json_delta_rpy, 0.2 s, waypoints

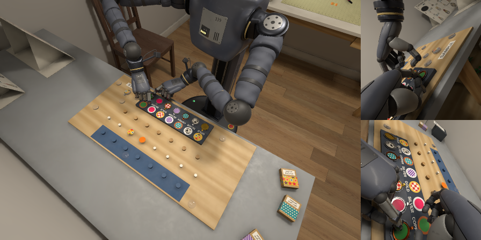R 452 -91 865, 0 0 -100, 51 86 0, 20, tips 17 22 106, 17 71 107, 6 43 74, -10 40 66, -22 39 59. L 370 -57 828, 32 -17 -93, -83 43 -37, 0, tips 33 -78 94, 26 -107 122, 5 -40 64, -10 -37 59, -22 -38 54. Base. Camera 785 420 1582, -41 -36 -84, -67 74 1

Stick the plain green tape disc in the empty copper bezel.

{"right": {"position": {"x": 30.5, "y": 11.0, "z": 1.4}, "rotation": {"roll": 0.0, "pitch": 0.0, "yaw": -5.3}, "thumb": {"thumb_x": -0.1, "thumb_y": 0.0, "thumb_z": 0.0}, "index": {"index_x": 0.2, "index_y": 0.7, "index_z": -0.3}, "middle": {"middle_x": 0.0, "middle_y": 0.1, "middle_z": -0.6}, "ring": {"ring_x": 0.0, "ring_y": 0.0, "ring_z": 0.1}, "little": {"little_x": 0.3, "little_y": 0.0, "little_z": 0.1}}, "left": {"position": {"x": 3.3, "y": -0.9, "z": -0.2}, "rotation": {"roll": 0.9, "pitch": 1.1, "yaw": -0.1}, "thumb": {"thumb_x": -0.1, "thumb_y": -0.1, "thumb_z": 0.0}, "index": {"index_x": 2.1, "index_y": 3.9, "index_z": 1.3}, "middle": {"middle_x": 0.0, "middle_y": -0.5, "middle_z": -0.2}, "ring": {"ring_x": -0.1, "ring_y": -0.1, "ring_z": 0.3}, "little": {"little_x": 0.2, "little_y": 0.0, "little_z": -0.1}}}
